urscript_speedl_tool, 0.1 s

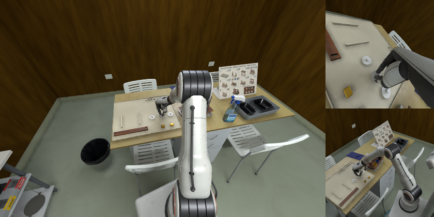R -10 751 729, -1 100 -1, -67 0 74, 0, tips 21 49 176, 23 78 179, 9 61 101, -14 57 89, -30 56 81. Base. Head -24 43. Camera 794, 0 69 72, 100 0 0

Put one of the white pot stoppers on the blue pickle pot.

speedl(in_tool([-0.107, -0.019, -0.136, 0.00, 0.00, 0.00]), a=5)
rq_move(255)
set_thumb([0.000, 0.000, 0.000])
set_index([0.000, 0.000, 0.000])
set_middle([0.000, 0.000, 0.000])
set_ring([0.000, 0.005, -0.011])
set_little([0.000, 0.000, 0.000])
set_base([0.000, 0.000, 0.00])
set_head([0.00, 0.00])
